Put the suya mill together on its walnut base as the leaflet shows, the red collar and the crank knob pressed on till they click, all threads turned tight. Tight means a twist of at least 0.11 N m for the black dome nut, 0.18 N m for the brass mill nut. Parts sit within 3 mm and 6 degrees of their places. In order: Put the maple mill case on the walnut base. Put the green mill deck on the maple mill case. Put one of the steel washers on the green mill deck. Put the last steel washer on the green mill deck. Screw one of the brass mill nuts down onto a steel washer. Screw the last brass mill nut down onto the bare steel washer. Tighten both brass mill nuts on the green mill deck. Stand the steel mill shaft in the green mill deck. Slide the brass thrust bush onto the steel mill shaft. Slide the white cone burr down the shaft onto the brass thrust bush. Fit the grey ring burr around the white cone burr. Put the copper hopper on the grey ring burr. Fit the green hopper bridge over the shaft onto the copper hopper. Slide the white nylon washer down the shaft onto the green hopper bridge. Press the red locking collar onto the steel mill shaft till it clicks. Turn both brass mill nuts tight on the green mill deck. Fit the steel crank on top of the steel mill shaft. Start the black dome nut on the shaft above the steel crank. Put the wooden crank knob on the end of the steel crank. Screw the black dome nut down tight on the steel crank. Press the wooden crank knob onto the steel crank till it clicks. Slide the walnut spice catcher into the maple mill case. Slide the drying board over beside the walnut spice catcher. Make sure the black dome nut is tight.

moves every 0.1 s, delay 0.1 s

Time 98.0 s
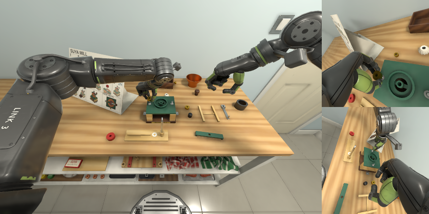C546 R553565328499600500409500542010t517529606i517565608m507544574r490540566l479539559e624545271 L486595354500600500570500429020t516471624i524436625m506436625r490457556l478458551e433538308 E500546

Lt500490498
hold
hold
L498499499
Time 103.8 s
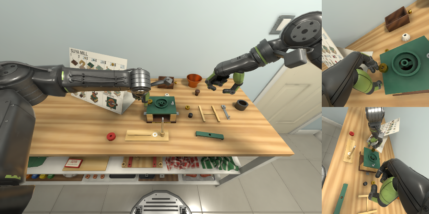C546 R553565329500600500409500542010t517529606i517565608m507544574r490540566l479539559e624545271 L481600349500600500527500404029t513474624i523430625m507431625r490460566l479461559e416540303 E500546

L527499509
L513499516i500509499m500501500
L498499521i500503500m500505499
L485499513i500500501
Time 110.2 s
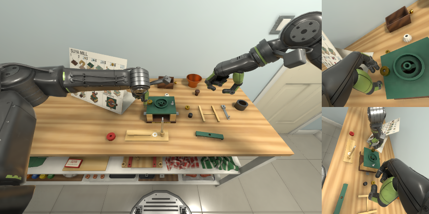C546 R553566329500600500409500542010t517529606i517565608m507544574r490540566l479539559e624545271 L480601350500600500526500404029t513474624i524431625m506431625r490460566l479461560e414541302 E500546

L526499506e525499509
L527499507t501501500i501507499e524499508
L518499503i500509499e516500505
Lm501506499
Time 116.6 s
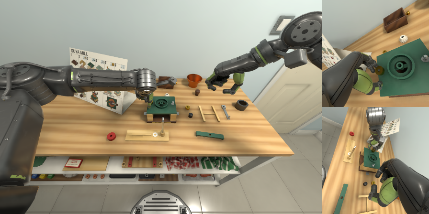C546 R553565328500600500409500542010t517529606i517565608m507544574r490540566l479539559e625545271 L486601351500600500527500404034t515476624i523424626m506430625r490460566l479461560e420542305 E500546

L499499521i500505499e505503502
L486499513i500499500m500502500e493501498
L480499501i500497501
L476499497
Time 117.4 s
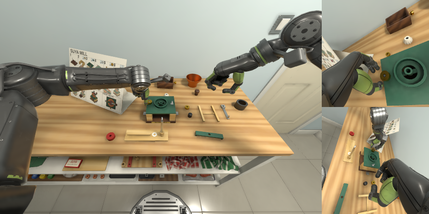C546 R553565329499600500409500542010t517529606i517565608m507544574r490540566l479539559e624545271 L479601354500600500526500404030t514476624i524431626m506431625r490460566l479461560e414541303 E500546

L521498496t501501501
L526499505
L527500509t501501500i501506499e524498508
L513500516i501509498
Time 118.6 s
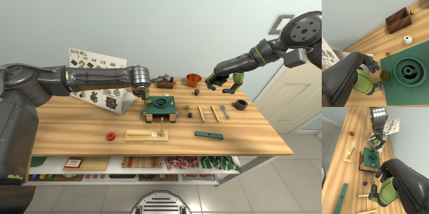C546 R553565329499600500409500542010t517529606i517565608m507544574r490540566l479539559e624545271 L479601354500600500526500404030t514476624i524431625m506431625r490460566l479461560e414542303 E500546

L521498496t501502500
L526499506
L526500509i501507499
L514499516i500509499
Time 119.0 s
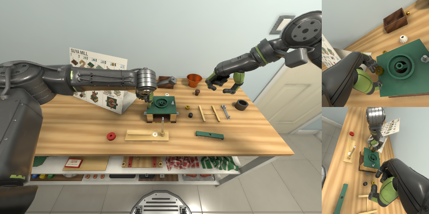C546 R553565329500600500409500542010t517529606i517565608m507544574r490540566l479539559e624545271 L486600351499600500527500404033t514475624i524424626m506431625r490460566l479461560e420541305 E500546

L499499521
L486499513i500499500
L479499501e485498495
L476500496
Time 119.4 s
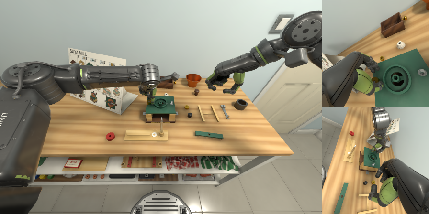C546 R553565328499600500409499542010t517529606i517565608m507544574r490540566l479539559e623545271 L486600358500600500526500403032t517479625i524432625m506431625r490460566l479461560e421542306 E500546

L478500495t495496499i500497500m500497500
L494500494t492492499
L514499491t497494499
L516499492t500499500
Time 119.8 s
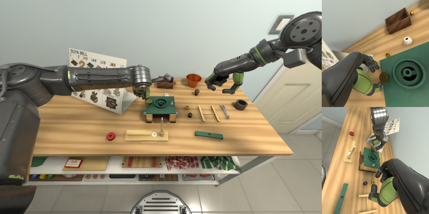C546 R553565329500600500409500542010t517529606i517565608m507544574r490540566l479539559e624545271 L481601356500600500527500404034t514478624i524429625m506429625r490460566l479461560e417542304 E500546

L507498496t502501500
hold
hold
hold
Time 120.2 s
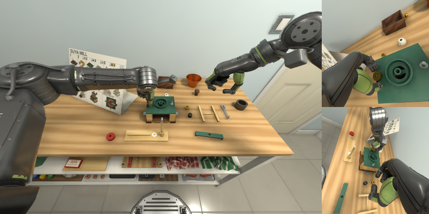C546 R553566328499600500409499542010t517529606i517565608m507544574r490540566l479539559e623545271 L485601354500600500526500404034t515477624i524428625m506428625r490460566l479461560e419542305 E500546

hold
Rt500499501i500501502m499500501
Rt501493509i499509511m499501512
Rt501478517i501523517m498511533
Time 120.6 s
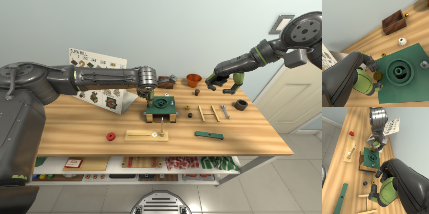C546 R553566328499600500409500542011t517529606i517566608m506544574r490540566l479539559e624545271 L485601354500600500526500404035t515478624i524428625m506428625r490460566l479461560e420542305 E500546

Rt500467516i504533513m498541547
Rt498468507i506528504m501554537
Rt497482500i505514499m502546516
Rt498492498i503505499m502526501
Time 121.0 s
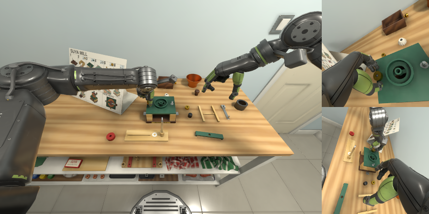C546 R553566328499600500409500542080t517496625i521601626m504580624r490540566l479539559e624545271 L485601354500600500526500404035t515478624i524428625m506428625r490460566l479461560e420542305 E500546

hold
hold
R496508507500499500500t500516501i500489501m500489500 L496485497
R493518517500497500500i500488501 L493472495500501500500
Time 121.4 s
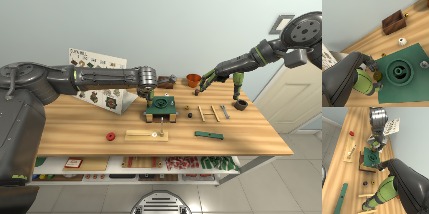C546 R553566328499600500409500542096t515488623i523605625m506606625r490540566l479539559e624545271 L485601354500600500526500404035t515478624i524428625m506428625r490460566l479461560e419542305 E500546

R490526523500496500500t500513500i500489500m500488500 L491475494500506500500e487486492
R489529526500496500500t499511500i500491500m500488500 L490484493500511500500
R489531528501496500500t499513500i500490500m500488500 L488489492500515500500
R488531529501496500500t500507500i500490500m500488500 L486489490500517499500
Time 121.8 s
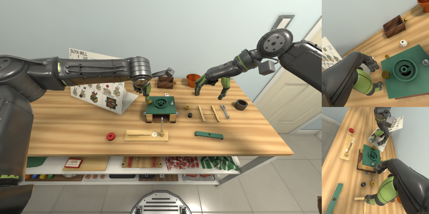C546 R549576338499600499407500537068t515506624i523590626m506590625r490540566l479539559e620549278 L482591352500600500518500402035t515478624i524428625m506428625r490460566l479461560e414537302 E500546

R489531528501496499500t500504500i500490500m500495500 L484488488500517499500
R489531528501496499500t500503500i500496500m500495500 L483487488500517500500
R489531527501496500500i500497500e479510522 L483487488500517500500
R490530526501496500500t500501500i500497500r500500499 L484487488499517500500
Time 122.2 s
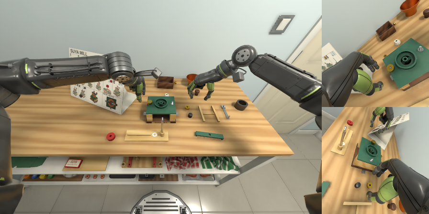C546 R545591351500600500405500531049t515515624i523578626m506579626r490540566l479539559e612555287 L476587348500600500492500400035t515478624i524428625m506428625r490460566l479461560e402537295 E500546

R491526523501497500500t501506499i500495499m500496499r500500497l500501498 L484486488499517500500
R493524519500497500500t500501500i500500499m500499500r500499500l500500501 L483487488500517500500
R495522513r500500501 L483487488500517500500e479501480
R497521507l501500501 L483487487500518500500e482502481
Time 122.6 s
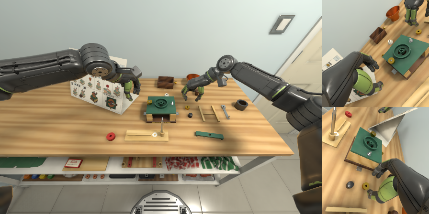C546 R541603362499600499403500526040t515519624i523574625m506575625r490540565l478539558e603560295 L469581343500600500466500406035t515478624i524428625m506428625r490460566l479461560e391538286 E500546

R499517502501500500500 L484486487500518500500e484503482
R500514499 L484487487499517500500
R501507499 L484487488499517500500
L484487488500517500500
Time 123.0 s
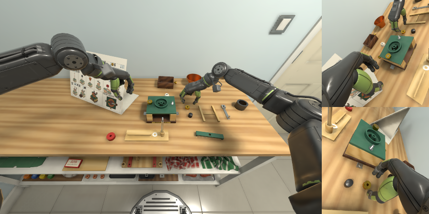C546 R540611364499600500403500525044t515518624i523577625m506576625r490540566l479539559e601563296 L462575337500600500443500418035t515478624i524428625m506428625r490460566l479461560e384539277 E500546

L484488488500517500500
L484488488499517500500
L486488489499516500500
L487489490500515500500
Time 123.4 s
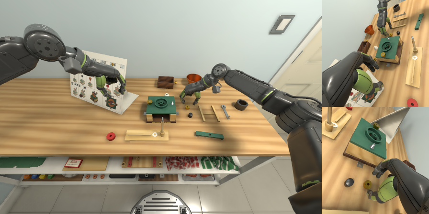C546 R540612364499600500403500525044t515518624i523577625m506576625r490540566l479539559e601564296 L455570332500600500424500435035t515478624i524428625m506428625r490460566l479461560e379541272 E500546

L489490491500513500500
L491492492500510500500
L493493493500508501500
L494495495500506501500
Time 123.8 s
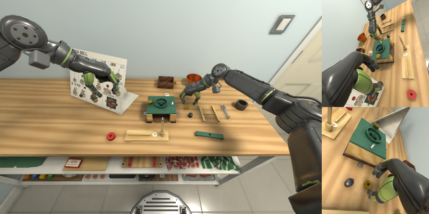C546 R540612364499600500403500525044t515518624i523577625m506576625r490540566l479539559e601564296 L450566329501600500413501452035t515478624i524428625m506428625r490460566l479461560e378542269 E500546

L497496497500504500500
hold
hold
hold
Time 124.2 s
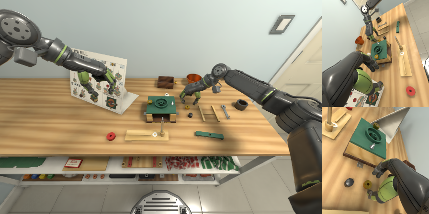C546 R540612364499600500403500525044t515518624i523577625m506576625r490540566l479539559e601564296 L448565328500600500410500457035t515478624i524428625m506428625r490460566l479461560e377542268 E500546

hold
hold
L502500499
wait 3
R500510499
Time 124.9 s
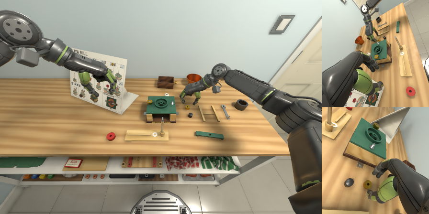C546 R540612364499600500403500525044t515518624i523577625m506576625r490540566l479539559e601564296 L448565328500600500410500457035t515478624i524428625m506428625r490460566l479461560e377542269 E500546

R499520499t500505500i500496501m500495500
R499520499 L501499499
R500514499i500495500
R501507499t500504499i500498499m500498499
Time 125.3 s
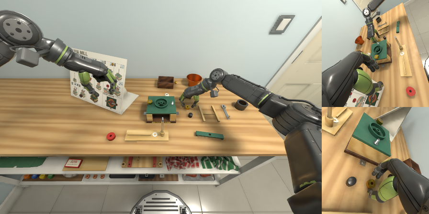C546 R540619364499600500403500525037t515521624i523574626m506572625r490540566l479539559e600567296 L448565328500600500410500457035t515478624i524428625m506428625r490460566l479461560e377542269 E500546

Rt500501500i500499500m501500500
R500499499t500499500m500501500
Rt500503500i500496500m500496500
Rt500504500i500494500
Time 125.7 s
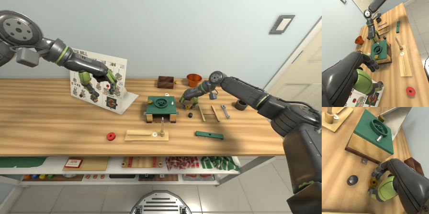C546 R540621364499600500403500525033t515523624i523571626m506571625r490540566l479539559e600568296 L448565328500600500410500457035t515478624i524428625m506428625r490460566l479461560e377542269 E500546

Rt500504500i500494500m500495500
Rt500504500i500495500m500496500
Rt500504500i500494500m500496500
Rt500499500i500499500m500495500
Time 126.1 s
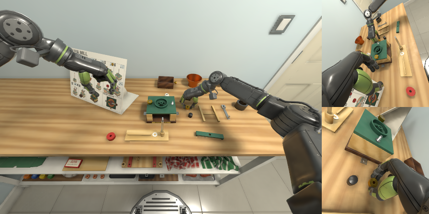C546 R540621364499600500403500525023t515527624i523565626m506565625r490540566l479539559e600568296 L448565328500600500410500457035t515478624i524428625m506428625r490460566l479461560e377542269 E500546

Rt500501500i500498500m500499500
Rt501507498i500497498m500499499r500500499l500500499
Rt501512497i499495498m500498498r500500497l500500497
Rt501510498m500498499
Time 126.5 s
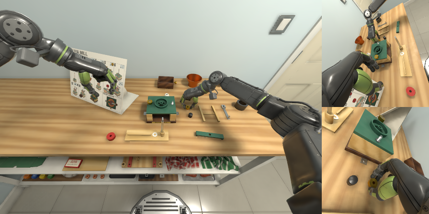C546 R540621364499600500403500525021t515528624i524564625m506564625r490540565l479539559e600568296 L448565328500600500410500457035t515478624i524428625m506428625r490460566l479461560e377542269 E500546

Rt501508498i499495499m500497499r500500497l501500497
Rr500500497
Rt501508498r500500497l501501498
Ri499494498r500500497l500500498
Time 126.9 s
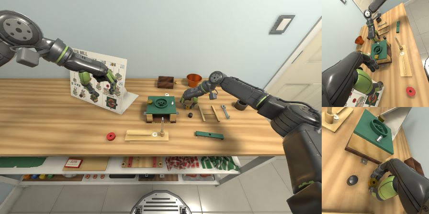C546 R540621364499600500403500525021t515528624i524564626m506564625r490540561l479539555e600568296 L448565328500600500410500457035t515478624i524428625m506428625r490460566l479461560e377542269 E500546

Rl500500498
R500496498t501509498r500501497l500500498
R499482498m500496499l500501498e501490501
R496467497500501500500e502481502
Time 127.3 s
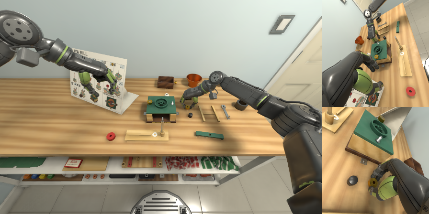C546 R540620364499600500403500525020t515528624i523564625m506564625r490541558l479540553e600568296 L448565328500600500410500457035t515478624i524428625m506428625r490460566l479461560e377542269 E500546

R490460495500507500500t501510498r499501499l500501499
R484459492500513500500l500501499
R479457491500516500500
R476458490500517501500t501511497i499493498r500501499
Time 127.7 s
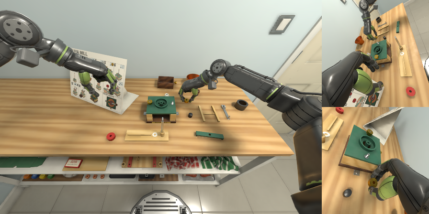C546 R534603362500600500407500538020t515528624i523564625m506563625r490541557l478541551e603559295 L448565328500600500410500457035t515478624i524428625m506428625r490460566l479461560e377542269 E500546

R472467488500516501500m500496498
R469480486500514500500r500501499
R470492487500512500500e490485506
R475501489500510501500e491491506 Le500497499
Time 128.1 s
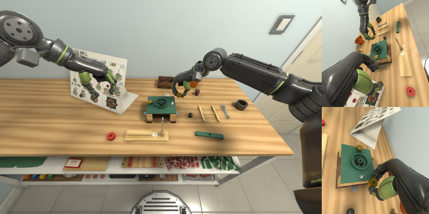C546 R522591357499600500418499558020t515529624i524564625m507563625r490542556l478542551e602551296 L448565328500600500410500457035t515478624i524428625m506428625r490460566l479461560e377542269 E500546

R484508492500506501500
R492512495
R498509498
hold
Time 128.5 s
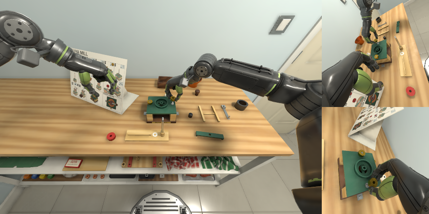C546 R515595354499600500423499564020t515529624i524564625m507563625r490543556l478542551e599550298 L448565328500600500410500457035t515478624i524428625m506428625r490460566l479461560e378541269 E500546

hold
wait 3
R502499499500501500500
hold
hold
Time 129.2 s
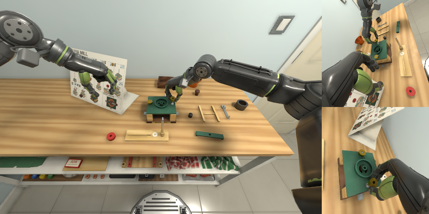C546 R515595354499600500423499564020t515529624i524564625m507563625r490543556l478542551e599550298 L448565328500600500410500457035t515478624i524428625m506428625r490460566l479461560e378541268 E500546

hold
R501499499501500499500
hold
R500501498501500499500
R500503498
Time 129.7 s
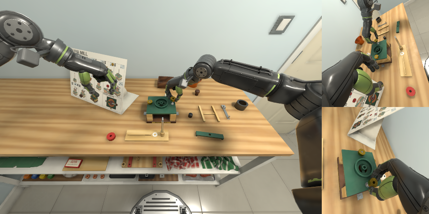C546 R516595355500600501423499564020t515529624i524564625m507563625r490543556l478542551e599550298 L448565328500600500410500457035t515478624i524428625m506428625r490460566l479461560e378541268 E500546

R501504499
R501505499t502511497i499494499r500501500
R501505499
R501504499
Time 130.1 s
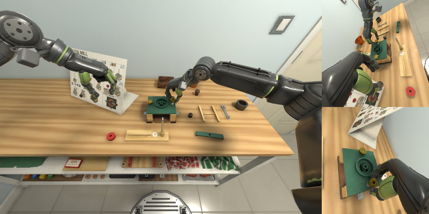C546 R516598354501600502423499564020t515529624i524564625m507563625r490543556l478542551e599551298 L448565328500600500410500457035t515478624i524428625m506428625r490460566l479461560e378541269 E500546

R501504499
R501504499
hold
R500500498
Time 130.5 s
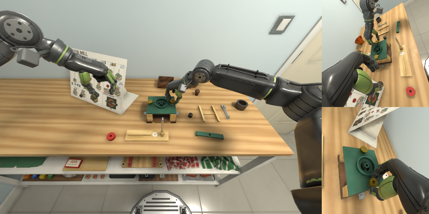C546 R516600355500600502423499564020t515529624i524564626m507564625r490543556l478542551e599552298 L448565328500600500410500457035t515478624i524428625m506428625r490460566l479461560e378541268 E500546

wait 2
R500500498500517500500e498509502
R500500498500534500500
R500500498501543500500
R500500499501547500500
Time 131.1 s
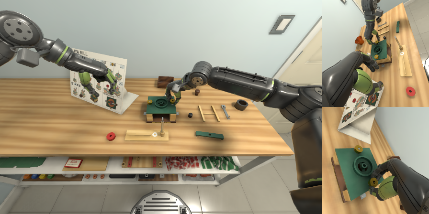C546 R516600354501600501442499581020t514529624i524564626m507564625r490543556l478542551e598553299 L448565328500600500410500457035t515478624i524428625m506428625r490460566l479461560e377541268 E500546

R500500499501549501500
R500500499501550501500t503510498i499493498
R501499499500538500500t502505499i500497499m500497499
R500499499499517500500t500499500i500501500m500501500
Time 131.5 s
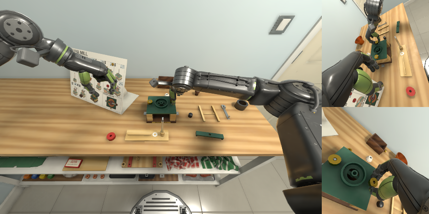C546 R516600355500600502510498599020t514529624i524564626m507564625r490543556l478542551e587553305 L448565328500600500410500457035t515478624i524428625m506428625r490460566l479461560e378541269 E500546

R495499497499504501500t500498500i500503500m500503500
R486499493t500496500i500504500m500504500
R491498490t500497500
R506499488
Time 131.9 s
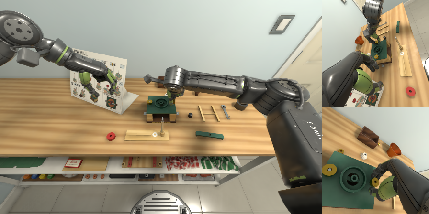C546 R513600354500600501525499597028t514527624i524567626m506571626r490543556l478542551e581553307 L448565328500600500410500457035t515478624i524428625m506428625r490460566l479461560e377541268 E500546

R519499487m500493498
R525500488i499499500m499489498
R523500499i497492499m499489497e516498493
R513499518i497488498m500497499e502497499
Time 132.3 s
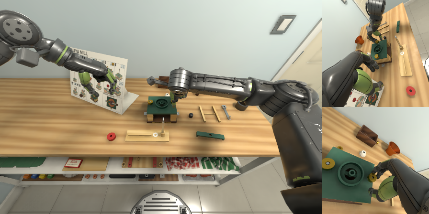C547 R519600350500600501525499597034t514525624i526578627m507570625r490543556l478542551e588553304 L449565327500600500410500457035t515478624i524428625m506428625r490460566l479461560e378541268 E500546

R499498525i499495499m500502500r500499501l500500501
R487499516t501500500i500501500m500503501r500498503l500499504
R482499508i501502500r500497504l500499503
R480499504m500501501r500497504l501498503
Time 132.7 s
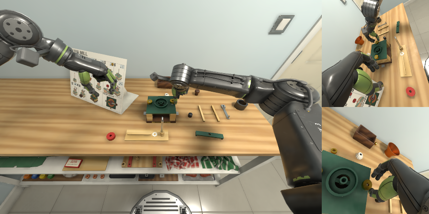C546 R519600358500600500525500597030t510523624i523568625m506568624r490542557l478541552e585553305 L448565328500600500410500457035t515478624i524428625m506428625r490460566l479461560e377541269 E500546

R481499495t510506500l501498503
R484499483t512510500r500500502
R497499478t506507500
R513499481t500501500r500500502l500500502
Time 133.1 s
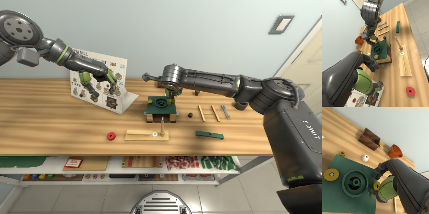C546 R512600355500600500525500597030t516524624i524569625m506569625r490539562l479539556e580553307 L448565328500600500410500457035t515478624i524428625m506428625r490460566l479461560e378541269 E500546

R524499485t498499500r500500502e522499492
R527499488m499490497e522498491
R522500500t498499500i498493499m499490497r500501501e514499494
R512500518i498489499m500498499e502501499
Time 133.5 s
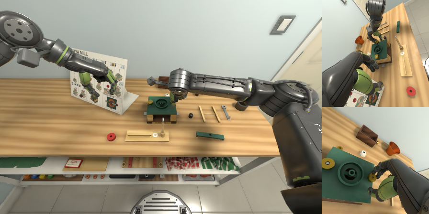C547 R519600350500600501525499597034t516525624i526578626m507570625r490539564l478539558e588553304 L449566327500600500410500457035t515478624i524428625m506428625r490460566l479461560e378541268 E500546

R500499524e491501504
R488500516i500499500m500502501r500500501l501500501e483499507
R482499508i500501500
R480498504t505502500r500500501
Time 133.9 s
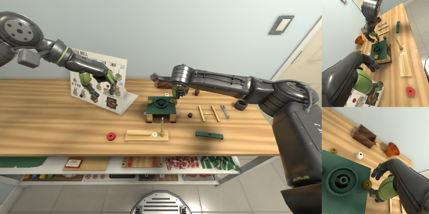C546 R519600358500600500525500597030t510523624i524568625m506568625r490540565l479539559e585553305 L448566328500600500410500457035t515478624i524428625m506428625r490460566l479461560e377542269 E500546

R481498495t510506500i500501500
R484499483t512510500
R497500478t506507500
R513499481t500501500
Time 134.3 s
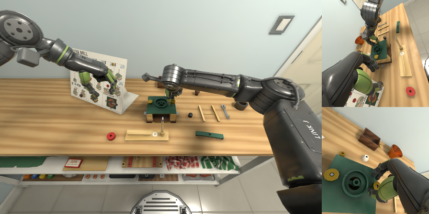C546 R512600355500600500525500597030t516524624i524569625m506569625r490540565l479539559e580553307 L448565328500600500410500457035t515478624i524428625m506428625r490460566l479461560e378541269 E500546

R525499485t497499500
R528499488m499490498
R522500499i498493499m499490497
R511500518i498489499m500498499e502498499
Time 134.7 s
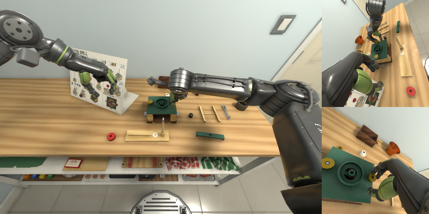C547 R519600350500600501525499597034t515525624i525578626m506570626r490540566l479539559e588553303 L449565327500600500410500457035t515478624i524428625m506428625r490460566l479461560e378541268 E500546

R499499525m500501500
R488499516i500499500m500502501
R482499508i500502500
R480499504
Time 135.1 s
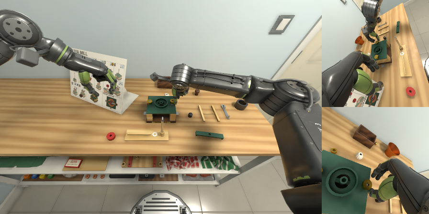C546 R519600358500600500525500597030t511523624i523567625m506569625r490540566l479539559e585553305 L448565328500600500410500457035t515478624i524428625m506428625r490460566l479461560e378541269 E500546

R481499495t510506500
R485499483t511510500
R497499478t505507499
R513499481t500501500
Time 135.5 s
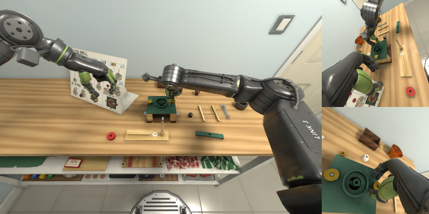C546 R512600355500600500525500597031t516524624i523569625m506569625r490540566l479539559e580553307 L448565328500600500410500457035t515478624i524428625m506428625r490460566l479461560e378541269 E500546

R518500487t498499500
Rm499490498
R504500494i499494499m500490497
Ri498491499m500491497
